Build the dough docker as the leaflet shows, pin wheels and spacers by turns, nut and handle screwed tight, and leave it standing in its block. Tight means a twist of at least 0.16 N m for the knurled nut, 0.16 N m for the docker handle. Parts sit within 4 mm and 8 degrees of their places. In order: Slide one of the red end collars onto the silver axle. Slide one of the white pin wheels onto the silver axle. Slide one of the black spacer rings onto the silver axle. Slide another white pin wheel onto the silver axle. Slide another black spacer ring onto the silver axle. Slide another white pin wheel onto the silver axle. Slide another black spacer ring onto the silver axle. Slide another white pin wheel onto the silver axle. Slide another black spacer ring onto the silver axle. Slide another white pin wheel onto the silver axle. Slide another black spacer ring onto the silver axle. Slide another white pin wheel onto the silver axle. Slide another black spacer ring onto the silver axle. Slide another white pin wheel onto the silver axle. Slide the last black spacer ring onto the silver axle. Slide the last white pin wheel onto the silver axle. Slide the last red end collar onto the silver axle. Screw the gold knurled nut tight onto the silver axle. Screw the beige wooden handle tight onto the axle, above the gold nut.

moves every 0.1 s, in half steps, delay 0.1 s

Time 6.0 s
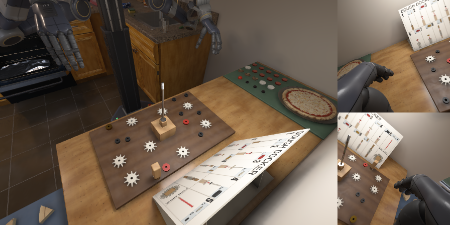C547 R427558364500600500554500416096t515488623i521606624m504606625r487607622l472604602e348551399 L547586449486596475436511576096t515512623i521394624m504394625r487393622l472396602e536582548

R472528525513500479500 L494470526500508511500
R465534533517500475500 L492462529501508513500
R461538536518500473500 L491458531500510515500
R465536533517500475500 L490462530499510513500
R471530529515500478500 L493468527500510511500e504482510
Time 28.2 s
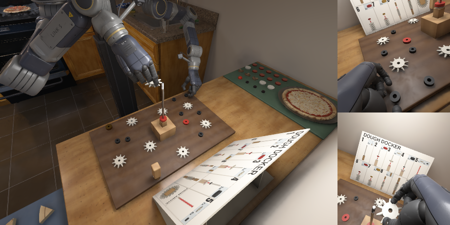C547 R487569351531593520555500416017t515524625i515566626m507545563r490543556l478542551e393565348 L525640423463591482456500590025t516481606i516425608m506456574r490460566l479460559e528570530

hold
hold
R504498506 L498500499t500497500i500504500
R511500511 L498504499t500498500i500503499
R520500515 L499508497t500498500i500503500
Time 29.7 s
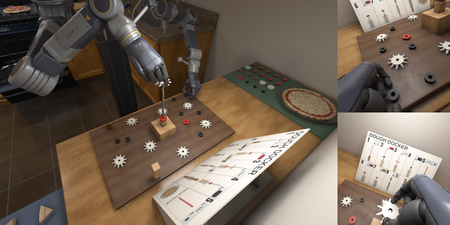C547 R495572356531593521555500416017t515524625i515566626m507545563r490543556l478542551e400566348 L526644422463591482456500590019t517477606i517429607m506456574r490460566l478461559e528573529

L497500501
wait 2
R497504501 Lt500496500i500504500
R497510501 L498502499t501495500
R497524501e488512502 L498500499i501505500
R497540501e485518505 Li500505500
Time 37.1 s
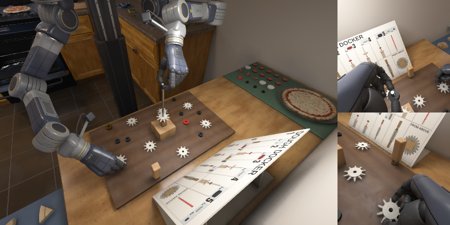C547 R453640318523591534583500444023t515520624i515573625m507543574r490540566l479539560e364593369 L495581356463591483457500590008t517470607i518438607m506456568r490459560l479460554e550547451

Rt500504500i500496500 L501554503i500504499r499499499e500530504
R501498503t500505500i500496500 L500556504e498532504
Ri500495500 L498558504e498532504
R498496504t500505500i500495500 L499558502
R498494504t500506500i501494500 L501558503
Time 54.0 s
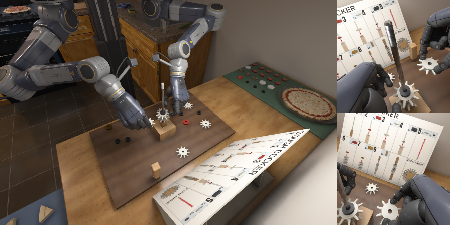C547 R481605340533592521554500416018t515521625i515565627m507544566r490542560l478541554e372578355 L501611360464591482457500590020t517478606i517429608m506456572r490460563l479460557e551551456

R499438513e512466483 L527518570r500500502l500500502e513506571
R498438514e512466483 L516528581m500500501
R498438514e513464484 L506534587r500500502
R499438513e511462485 L503536590
R499438513499500502500 L502536592
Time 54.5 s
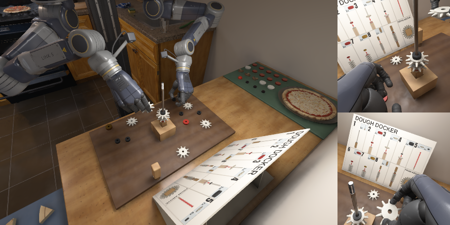C547 R481588343532592521555500417018t515521625i515565627m507544566r490542560l478541554e375568351 L506618381463591482457500590020t517478606i517429608m506456574r491460566l478461560e555554477

R499438513 L502536592
R501442513 L501538590
R503448514t502510499 L501538585
R510458517 L502542572
R514470517 L502544557
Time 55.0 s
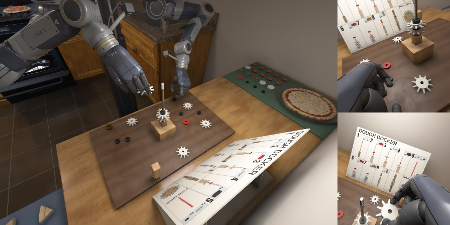C547 R482572347531593521555500417018t516521625i515565627m507544566r490542560l478541554e379558347 L507629405464591482456500590020t517478606i517429608m506456574r490460566l478461560e549561504

R519482517 L500544537
R520490515e526482496 L500540522
R515496511 L498530510
R508498508 L498518504
R502498505 L499508502
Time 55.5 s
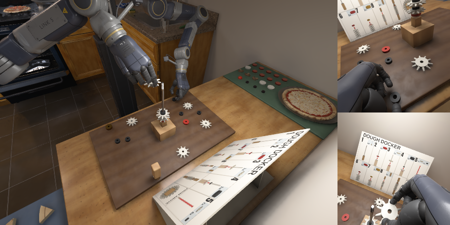C547 R487569351531593521555500417018t516521625i515565627m507544566r490542560l478541554e385554346 L507639413463591482457500590020t517478606i517429608m506456574r491460566l478461560e543566514

R499498502 L500502500
hold
hold
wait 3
R496500500
hold
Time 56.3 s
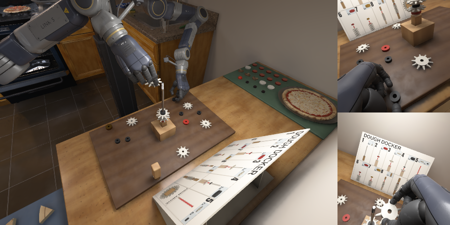C547 R487568351531593521555500417018t516521625i515565627m507544566r490542560l478541554e386554346 L508640412463591482457500590020t517478606i517429608m506456574r491460566l478461560e542567514

hold
hold
R504498506 L497502501
R513498510 L498504499
R521500513 L498506499e503504493
R525500517 L498508499e501506492
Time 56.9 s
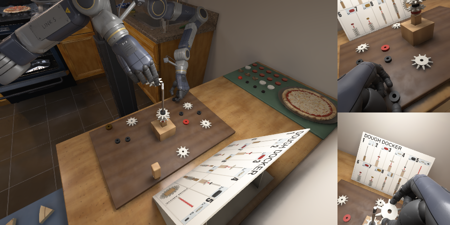C547 R488569351532593521555500417018t516521625i515565627m507544566r490542560l478541554e387553346 L507641412463591482457500590020t517478606i517429608m506456574r491460566l478461560e542567514

R525500517 L498508499e500508496
R520502515498500499500 L498506499e500506496
R509506508 L497506501e500506496
R501508503 L497506501e499506497
R499508502 L497506501500498500500e499506497
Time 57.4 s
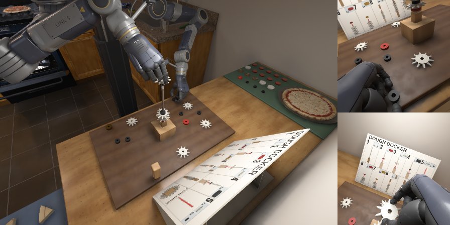C547 R494569355531593520555500417018t516521625i515565627m507544566r490542560l478541554e393552345 L507643412463591482457500590020t517478606i517429608m506456574r491460566l478461560e542569513

R497508501 L497504501e499504497
R497508501 L499504502e499504497
R497504501t500510498 L500502500
hold
L497500501
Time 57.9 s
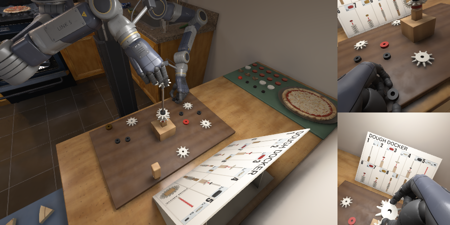C547 R495572355532593520555500417018t516521625i515565627m507544566r490542560l478541554e393554345 L507644412463591482456500590020t517478606i517429608m506456574r490460566l478461560e542570513

hold
hold
R497502501 Lt501495500i501505500
R497508501 L497502501
R497518501 Li500505500
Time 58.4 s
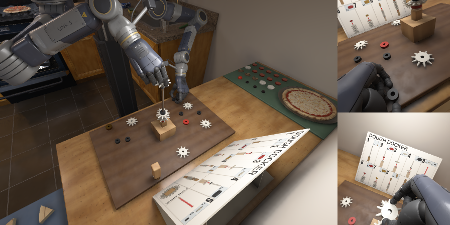C547 R495572355532593520555500417018t516521625i515565627m507544566r490542560l478541554e393554345 L507644412463591482456500590017t517476606i517431608m506456574r491460566l478461560e542570513

R497528501 L500500500i500505500
R497540501e492518503 Lt500498500i500505500
R497550501e490522504 Lt500498500i501505500
R499556502500500500500 L497500501t500497500i501505500
R499556502 L497498501t500498500i500501500
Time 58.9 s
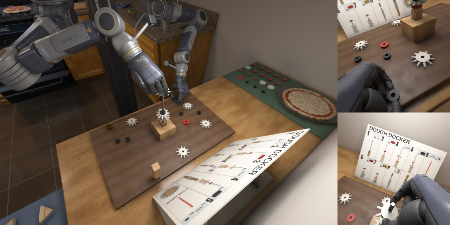C547 R494582355531593521555500417018t516521625i515565627m507544566r490542560l478541554e391559346 L508644412463591482456500590011t518473606i518437608m506456574r491460566l478461560e542570513

R497556501 L497494501t500498499i500502499m500500499r500500499
R497556501 L497488501t500496498i500504497m500500497r500500497l501500497
R497554501e492524508 L497474501t500498499i501503498
R497550501 L497462501t500498499i501504498m500500497r500500497
R497538501 L497454501m500500497r500500497l500500498
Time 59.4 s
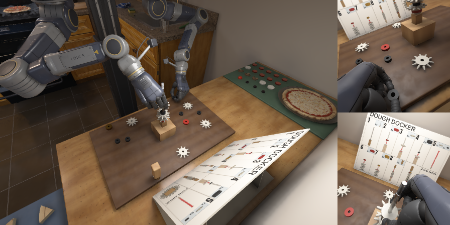C547 R495598355531593521555500417018t516521625i515565627m507544566r490542560l478541554e389568348 L507641412463591482456500590008t518470606i518438608m506456572r491460564l479461557e542568513

R497528501 L497454501m500500497l500500498
R497518501 L499464502m500500497r499499498
R497510501 L499474502
L497486501l500499499
hold
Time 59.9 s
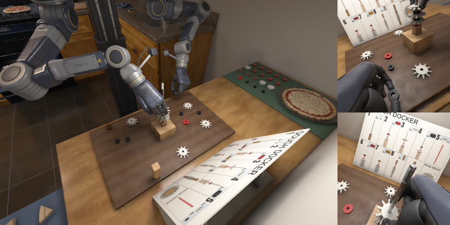C547 R495605355531593520555500417018t516521625i515565627m507544566r490542560l478541554e387572350 L507631412464591482456500590008t518470606i518438608m506456568r490460561l479461555e545560513

hold
hold
hold
L498500499
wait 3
Rt500508498i500493498
Rt500499501i500505501m500500502
